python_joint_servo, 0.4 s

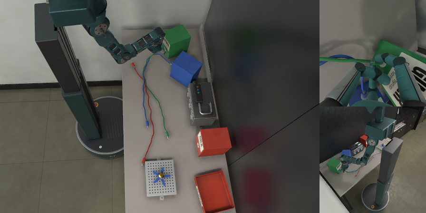R joints -24 13 85 13 -107 15, 455 203 910, 43 24 -87, 88 9 46, 24, tips 0 29 106, 13 8 149, -15 9 150. Torso joints 835. Base. Camera 134 -848 2377, 14 40 -91, 98 -20 7
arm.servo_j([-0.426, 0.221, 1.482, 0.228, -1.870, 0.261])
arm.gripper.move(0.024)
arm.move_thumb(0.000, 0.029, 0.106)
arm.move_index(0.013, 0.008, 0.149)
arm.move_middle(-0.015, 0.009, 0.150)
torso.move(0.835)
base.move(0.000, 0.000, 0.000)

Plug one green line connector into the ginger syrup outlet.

arm.servo_j([-0.419, 0.278, 1.400, 0.225, -1.846, 0.248])
arm.gripper.move(0.009)
arm.move_index(-0.003, -0.002, 0.139)
arm.move_middle(0.002, -0.001, 0.140)
